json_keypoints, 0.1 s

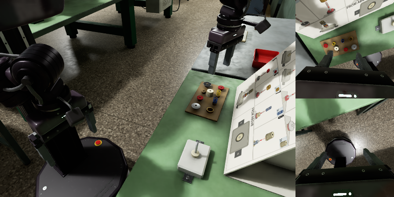R 361 -100 119, 0 0 -100, 0 -100 0, 110. L 532 351 174, 0 0 -100, -23 -97 0, 69. Base. Camera 696 -209 490, -50 59 -63, 79 62 -4
{"right": {"points": [361.4, -99.8, 238.6, 361.2, -35.1, 118.5, 361.2, -165.1, 118.8]}, "left": {"points": [532.7, 351.2, 293.7, 522.2, 307.7, 173.8, 542.3, 394.2, 173.5]}, "base": [0.0, 0.0, 0.000]}

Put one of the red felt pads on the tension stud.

{"right": {"points": [361.4, -99.8, 238.3, 361.3, -35.1, 118.1, 361.3, -165.1, 118.5]}, "left": {"points": [530.0, 388.8, 267.4, 520.4, 362.6, 147.4, 539.5, 415.3, 147.4]}}
